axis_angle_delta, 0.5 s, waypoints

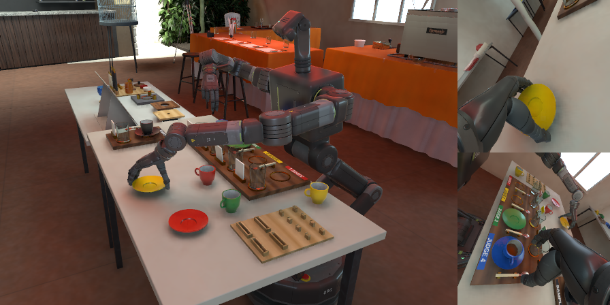R 303 -298 153, -1 0 -100, 36 93 0, 74, tips 14 2 124, 24 91 125, 6 92 126, -10 41 66, -21 39 59. L 710 61 25, 5 -2 -100, -70 71 -5, 96, tips 16 15 121, 21 -110 122, 3 -108 125, -13 -107 121, -28 -101 104. Base. Camera 976 1143 622, -42 -81 -40, -89 46 1

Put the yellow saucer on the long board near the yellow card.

right position: -0.1 0.0 0.0; rotation: -0.34 -0.93 -0.13 0.1; gripper: 7.4; thumb: 0.0 0.1 0.0; index: 0.0 0.0 0.0; middle: 0.0 0.0 0.0; ring: 0.0 0.0 0.0; little: 0.0 0.0 0.0
left position: -8.7 -0.1 5.4; rotation: 0.00 0.00 -1.00 18.5; gripper: 9.4; thumb: -0.4 -0.9 0.2; index: -0.1 1.0 0.3; middle: 0.1 0.8 0.2; ring: 0.1 0.5 0.1; little: 0.0 0.0 0.0
base: 0.0 0.0 0.0
